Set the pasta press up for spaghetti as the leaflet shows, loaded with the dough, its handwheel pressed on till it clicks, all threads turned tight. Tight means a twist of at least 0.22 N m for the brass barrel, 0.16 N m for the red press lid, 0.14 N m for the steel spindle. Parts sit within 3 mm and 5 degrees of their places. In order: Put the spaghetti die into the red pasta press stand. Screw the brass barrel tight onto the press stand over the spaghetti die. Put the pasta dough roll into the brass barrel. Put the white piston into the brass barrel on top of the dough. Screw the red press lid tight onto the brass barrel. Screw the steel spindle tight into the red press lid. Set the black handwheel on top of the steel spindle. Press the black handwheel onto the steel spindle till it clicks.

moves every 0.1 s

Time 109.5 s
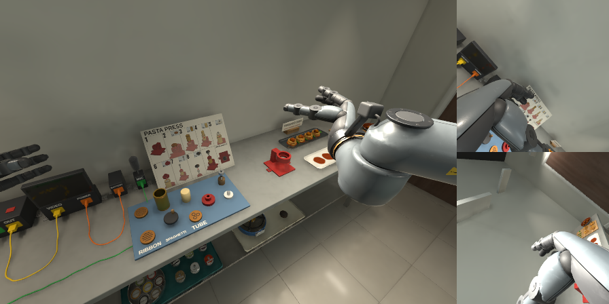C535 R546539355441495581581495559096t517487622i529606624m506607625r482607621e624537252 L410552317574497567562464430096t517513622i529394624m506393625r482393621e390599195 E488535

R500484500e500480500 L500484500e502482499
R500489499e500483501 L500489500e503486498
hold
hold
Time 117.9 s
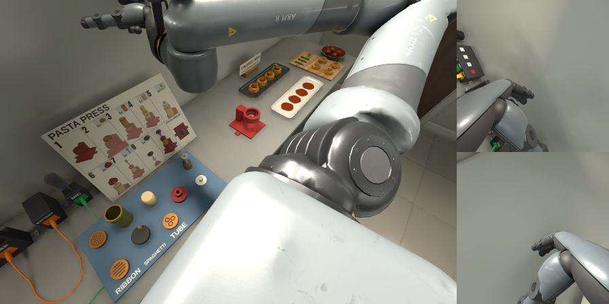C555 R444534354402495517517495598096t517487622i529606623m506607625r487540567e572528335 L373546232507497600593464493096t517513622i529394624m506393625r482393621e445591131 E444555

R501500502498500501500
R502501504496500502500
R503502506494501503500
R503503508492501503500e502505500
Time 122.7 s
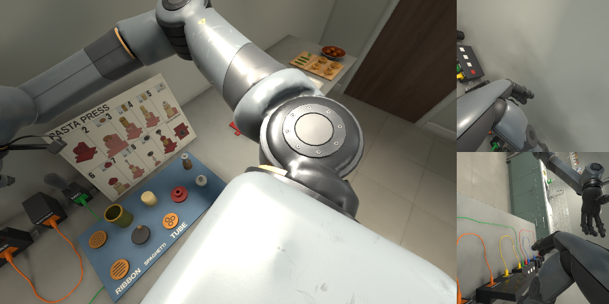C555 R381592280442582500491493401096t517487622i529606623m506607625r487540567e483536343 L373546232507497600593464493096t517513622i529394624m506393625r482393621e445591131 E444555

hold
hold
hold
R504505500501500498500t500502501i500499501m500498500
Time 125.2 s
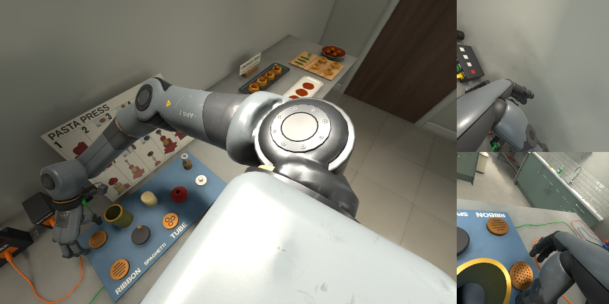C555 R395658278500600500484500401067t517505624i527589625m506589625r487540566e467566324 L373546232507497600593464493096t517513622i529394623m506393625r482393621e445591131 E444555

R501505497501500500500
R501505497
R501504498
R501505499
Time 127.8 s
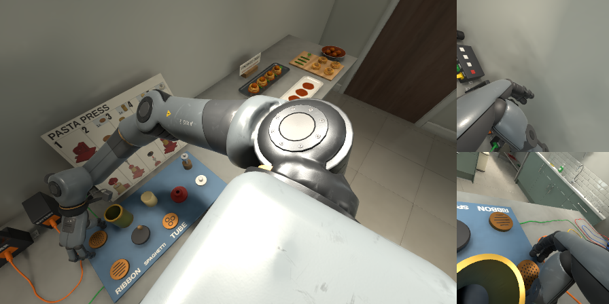C555 R395664277500600500484500401066t517506624i527588625m506589624r487540566e467571321 L373546232507497600593464493096t517513622i529394624m506393625r482393621e445591131 E444555

R500501501i500495500m500495500
Rt500504500i500495500m500495500
Rt500504500i500495500m500495500
Ri500495500m500495500
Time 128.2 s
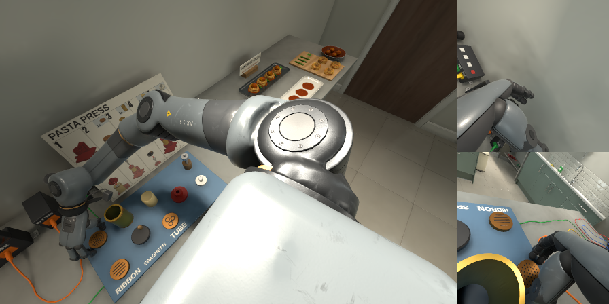C555 R395664277500600500484500401055t517511624i527583625m506582624r487540566e467571321 L373546232507497600593464493096t517513622i529394623m506393625r482393621e445591131 E444555

Rt500504500i500495500m500495500
Ri500495500m500495500
Rt500504500i500495500m500495500
Rt500499500i500495500m500501500
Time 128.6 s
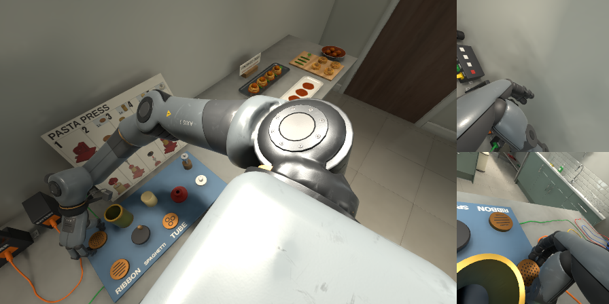C555 R395664277500600500484500401049t517513624i527580625m506577625r487540566e467571321 L373546232507497600593464493096t517513622i529394624m506393625r482393621e445591132 E444555

Ri500495500m500501500
Rt500504500i500499500m500498500
Rt500511499i500496500m500494499r500500498
Rt501517498i500493499m500492498r500500497
Rt501516498m500492498r500500497
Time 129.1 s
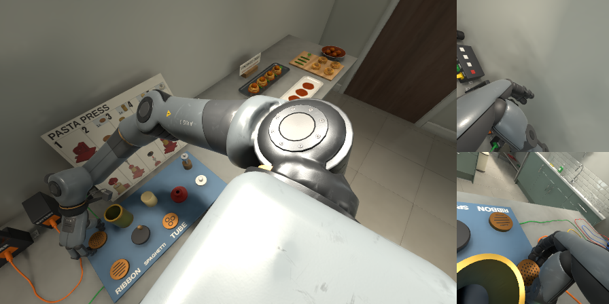C555 R395664277500600500484500401047t517514624i526579625m506577625r487540565e467571321 L373546232507497600593464493096t517513622i529394623m506393625r482393621e445591131 E444555

Rt501517498i499491499m500490498r500500497
Rr500500497
Ri499491499r500500497
Rr500500497
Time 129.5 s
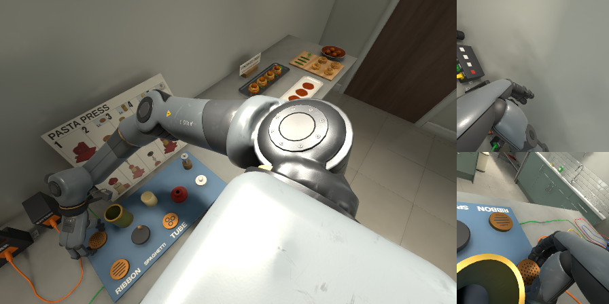C555 R395664277500600500484500401046t517515624i526578625m506577625r487540561e467571321 L373546232507497600593464493096t517513622i529394624m506393625r482393621e445591132 E444555

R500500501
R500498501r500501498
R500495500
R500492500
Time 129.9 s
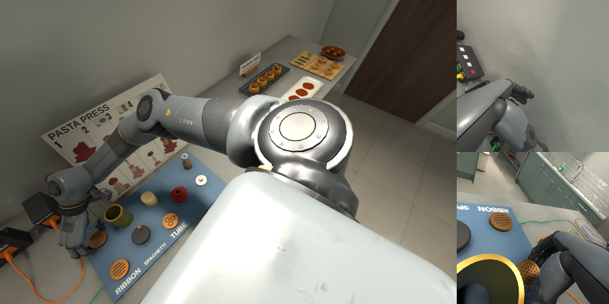C555 R396663277500600501484501401046t517514624i526578625m506576625r487541558e467570322 L373546232507497600593464493096t517513622i529394623m506393625r482393621e445591131 E444555

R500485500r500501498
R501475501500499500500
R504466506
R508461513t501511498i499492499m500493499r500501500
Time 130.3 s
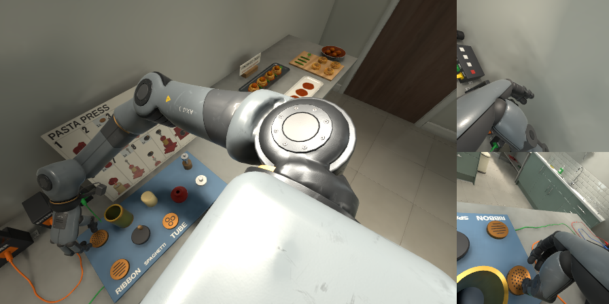C555 R396653278500600501485501401023t518529622i526570624m506568623r487542556e468562327 L373546232507497600593464493096t517513622i529394623m506393625r482393621e445591132 E444555

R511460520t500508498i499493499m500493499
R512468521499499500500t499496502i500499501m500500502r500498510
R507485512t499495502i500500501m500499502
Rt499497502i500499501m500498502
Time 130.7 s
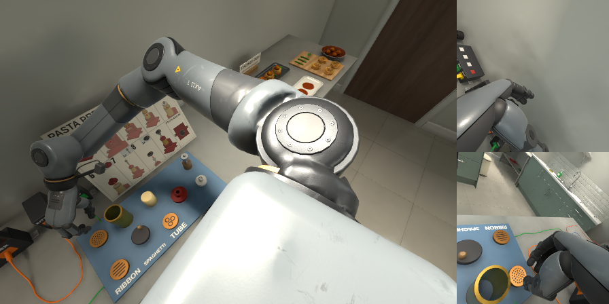C555 R400640285499600500486500401018t517531623i525566624m506564624r487540564e473553335 L373546232507497600593464493096t517513622i529394624m506393625r482393621e445591131 E444555

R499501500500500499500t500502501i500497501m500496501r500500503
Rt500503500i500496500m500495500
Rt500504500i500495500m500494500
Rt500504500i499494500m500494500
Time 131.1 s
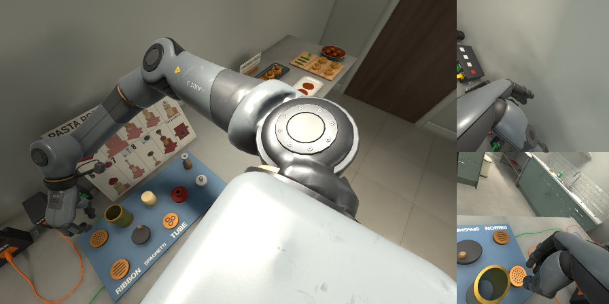C555 R400640285500600500486500401010t517533623i525562625m506558625r487540567e473553335 L373546232507497600593464493096t517513622i529394623m506393625r482393621e445591132 E444555

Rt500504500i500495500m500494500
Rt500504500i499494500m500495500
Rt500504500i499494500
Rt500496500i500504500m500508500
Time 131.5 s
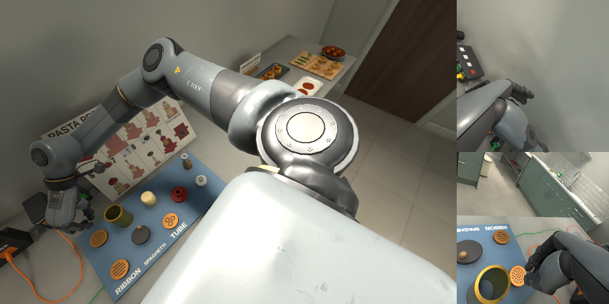C555 R400640285500600500486500401000t517538624i524555625m506552625r487540567e473553335 L373546232507497600593464493096t517513622i529394624m506393625r482393621e445591131 E444555

R500501499t500489500i501512500m500515500
R499503498t500484500i502518500m500519500
R498506496t500482500i502518500m500518500
R498508494t500482500i502518500m500518500
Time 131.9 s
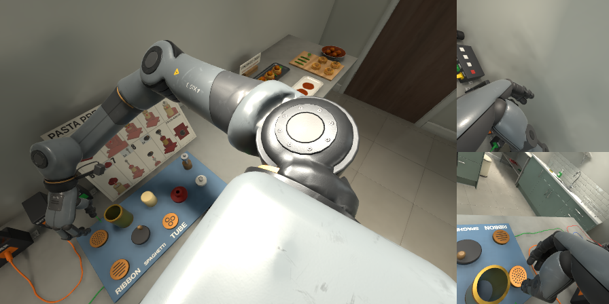C555 R399642284500600500486500401032t517523624i526572625m506572625r487540567e472554334 L373546232507497600593464493096t517513622i529394623m506393625r482393621e445591131 E444555

R497510493t500482500i502517500m500517500
R496511493
R496512492
R496512493
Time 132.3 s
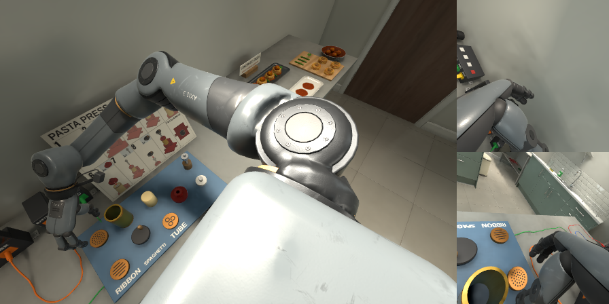C555 R398647281500600500486500401066t517505624i527588625m506588625r487540567e470558331 L373546232507497600593464493096t517513622i529394623m506393625r482393621e445591131 E444555

R496513492
R496512492
R498512494
R499511497
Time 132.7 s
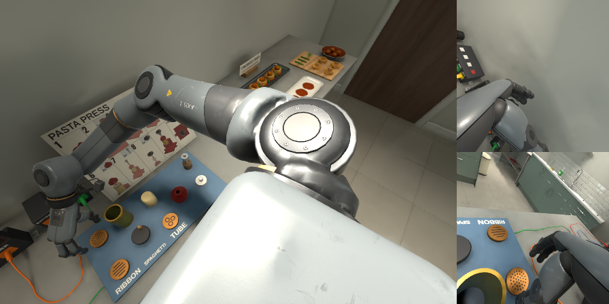C555 R396652278500600500486500401067t517504624i527589625m506588625r487540567e468562327 L373546232507497600593464493096t517513622i529394623m506393625r482393621e445591131 E444555

R499509500
R500507500
R501505500
R500503500
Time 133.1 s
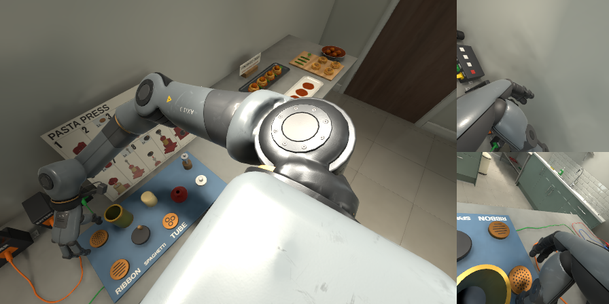C555 R396656278500600500486500401067t517504624i527589625m506588625r487540567e468565326 L373546232507497600593464493096t517513622i529394624m506393625r482393621e445591131 E444555

hold
hold
hold
R500501500499500500500
R500504500
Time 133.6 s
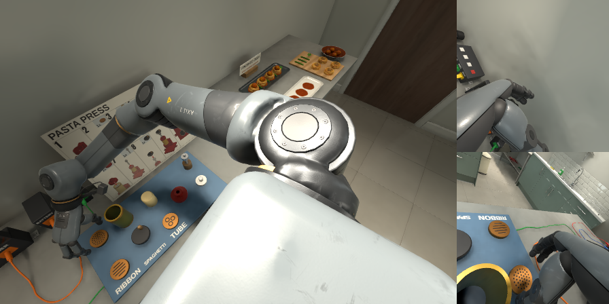C555 R396656278500600500486500401067t517504624i527589625m506588625r487540567e468565325 L373546232507497600593464493096t517513622i529394624m506393625r482393621e445591131 E444555

R500506500
R500506500499500500500
R500505500
R500505500
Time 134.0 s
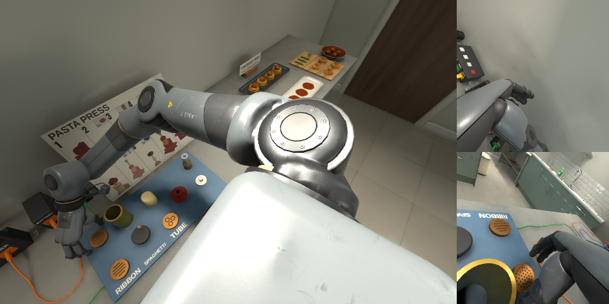C555 R396659278500600499486499401067t517504624i527589625m506588625r487540567e468568324 L373546232507497600593464493096t517513622i529394623m506393625r482393621e445591131 E444555

R500505500
R500506500
R500506500
R500506500
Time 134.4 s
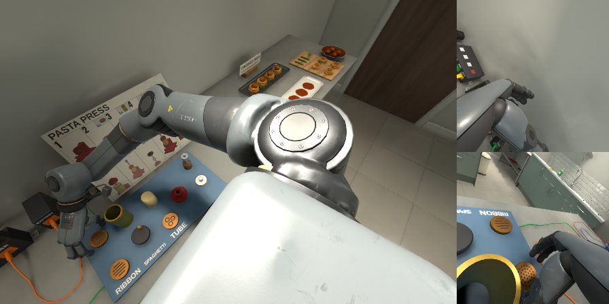C555 R396661278500600499486499401067t517504624i527589625m506588625r487540567e468570323 L373546232507497600593464493096t517513622i529394624m506393625r482393621e445591131 E444555

R500505500
R500504500
R500503500
R500502500
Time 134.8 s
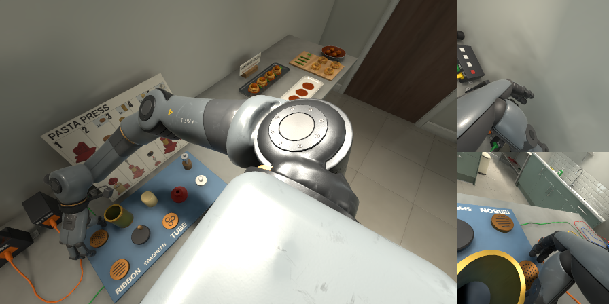C555 R396663278500600499486499401067t517504624i527589625m506588625r487540567e468571322 L373546232507497600593464493096t517513622i529394624m506393625r482393621e445591131 E444555

R500502500
R500502500
R501503500
R501503500
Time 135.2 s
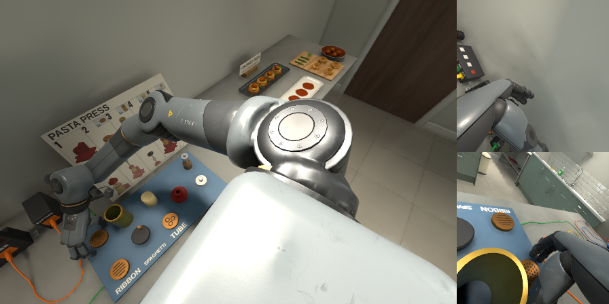C555 R396664278500600498486499401067t517504624i527589625m506588625r487540567e468572322 L373546232507497600593464493096t517513622i529394624m506393625r482393621e445591131 E444555

R500500500
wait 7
R500501500
hold
Rt499500500
hold
hold
Rt500505500i500497500m500495500
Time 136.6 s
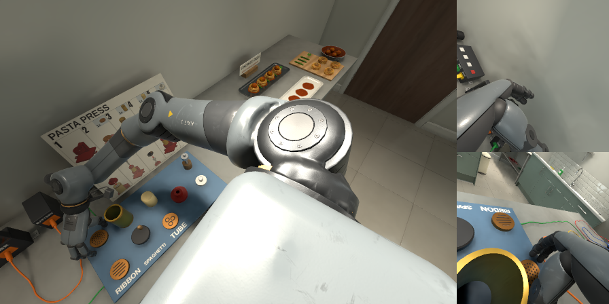C555 R396664278500600499486499401068t517504624i527589625m506588625r487540567e467572322 L373546232507497600593464493096t517513622i529394623m506393625r482393621e445591131 E444555

hold
Ri500497500m500495500
Rt500505500i500497500m500495500
Rt500505500i500497500m500495500
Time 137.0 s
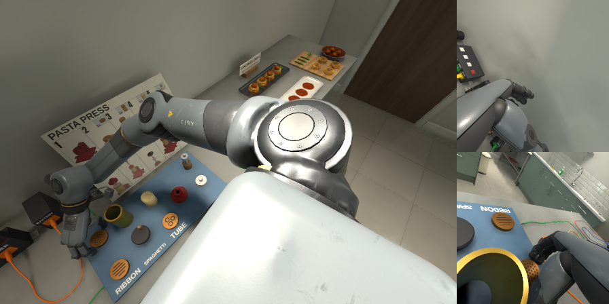C555 R396664278500600499486499401060t517507624i527585625m506583625r487540567e467572322 L373546232507497600593464493096t517513622i529394623m506393625r482393621e445591131 E444555

Rt500505500i500496500m500495500
Rt500505500i500496500m500494500
Rt500505500i500496500m500494500
Rt500505500i500495500m500494500
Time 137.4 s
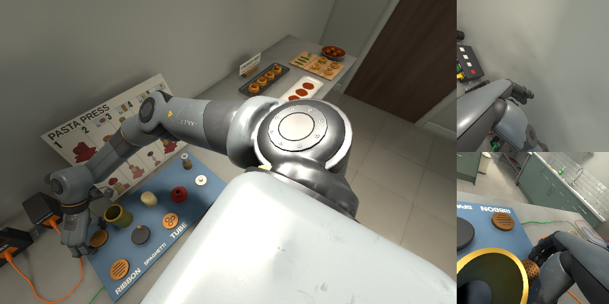C555 R396664278500600499486499401051t517510624i527580625m506576625r487540567e467572322 L373546232507497600593464493096t517513622i529394623m506393625r482393621e445591131 E444555

Rt500505500i500495499m500500499
Rt501500500i499494499
Rt500503500i500499500m500497499
Rt501509499i500496499m500494499r500500498
Rt501516498i500494499m500492498r500500497
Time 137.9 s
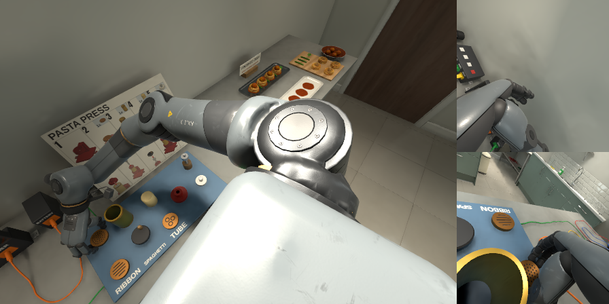C555 R396664278500600499486499401047t517511623i526576624m506574624r487540566e467572322 L373546232507497600593464493096t517513622i529394623m506393625r482393621e445591131 E444555

Rt501518498i499493499m500492498r500500497
Rt501518498i499492499m500492498r500500497
Rr500500497
Rr500500497
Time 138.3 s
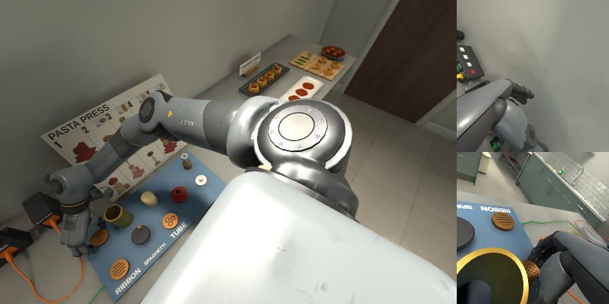C555 R396664278500600499486499401046t517512623i526576624m506574624r487540562e467572322 L373546232507497600593464493096t517513622i529394623m506393625r482393621e445591131 E444555

Rr500500497
R500500500
R500498500r500501497
R500495500
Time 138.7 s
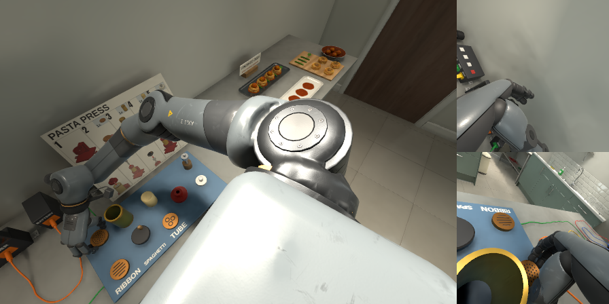C555 R396664278500600499486499401046t516512623i526576624m506574624r487541558e468572322 L373546232507497600593464493096t517513622i529394623m506393625r482393621e445591131 E444555

R500491500
R501483500500499500500r500501499
R502473502500498500500
R505465506499496500500
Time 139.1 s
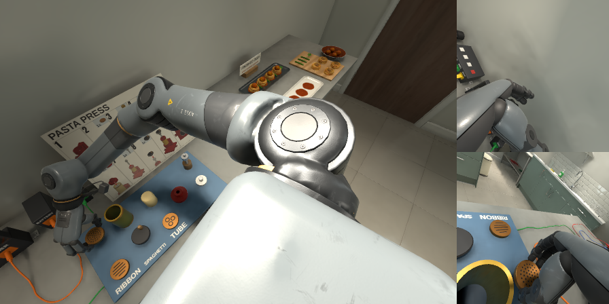C555 R396655279500600499488499401046t516512623i526576624m506574624r487542557e468566325 L373546232507497600593464493096t517513622i529394623m506393625r482393621e445591131 E444555

R509459513500494500500
R514457520500494500500
R519459527500494500500
R524465533500493499500
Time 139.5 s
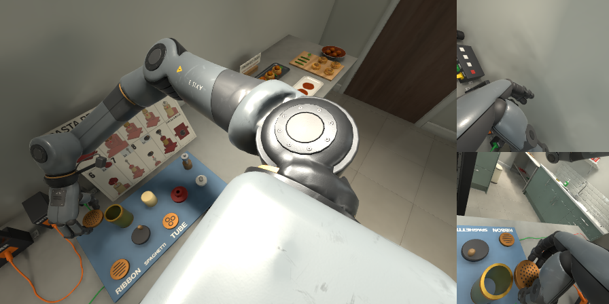C555 R403637288499600499497499400046t516512623i526576624m506574624r487542557e474553335 L373546232507497600593464493096t517513622i529394623m506393625r482393621e445591131 E444555

R527471538500493499500
R529477540500494499500
R530481541500494499500
R532485542500494499500
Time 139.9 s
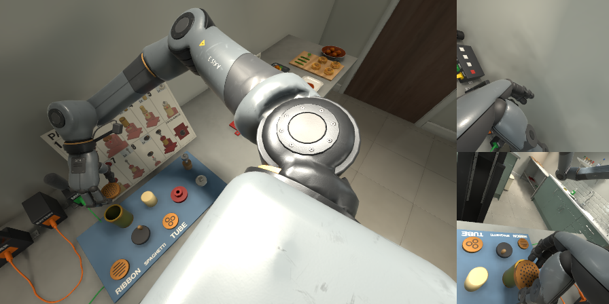C555 R416627306500600499507499400046t516512623i526576624m506574624r487542557e486545345 L373546232507497600593464493096t517513622i529394624m506393625r482393621e445591131 E444555

R533488542500494500500
R534491542500493500500e528488512
R535493542500493499500
R535495542500494499500
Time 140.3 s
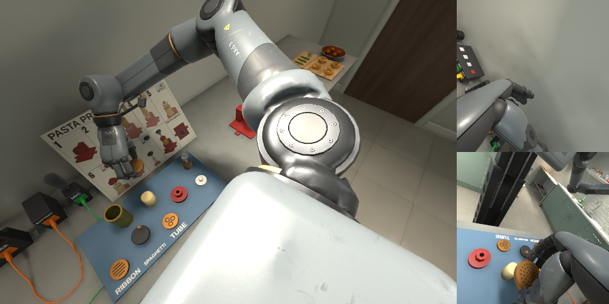C555 R430623324499600499516499401046t516512623i526576624m506574624r487542557e499540351 L373546232507497600593464493096t517513622i529394623m506393625r482393621e445591131 E444555

R536497541500494499500
R537498540500494499500
R538499539501494499500
R539500539501495499500
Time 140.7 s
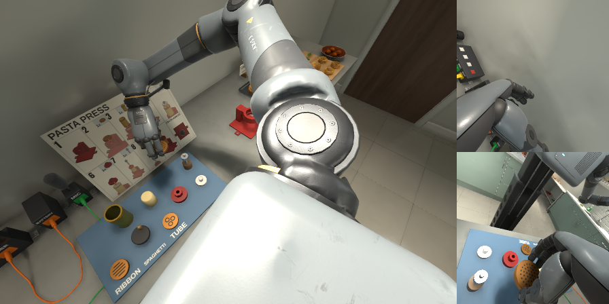C555 R447622341500600499525499403046t516512623i526576624m506574624r487542557e512538354 L373546232507497600593464493096t517513622i529394623m506393625r482393621e445591131 E444555

R539502538500495500500
R539503537500494500500e521495501
R539503536500494499500
R539504535501495499500
